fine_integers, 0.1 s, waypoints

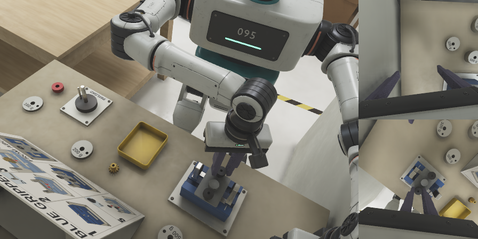R 452 55 98, -1 1 -100, 36 -93 -1, 25. L 625 241 99, 0 0 -100, 0 -100 0, 128. Camera 811 6 702, -60 -13 -79, -34 93 10
45218,5467,9824,-30811,-5751,80,2453,62546,24125,9907,31413,4,-11,12800

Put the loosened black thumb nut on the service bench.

45324,5425,10076,-29272,-11162,-43,45,62564,24125,9887,31415,5,-18,12800
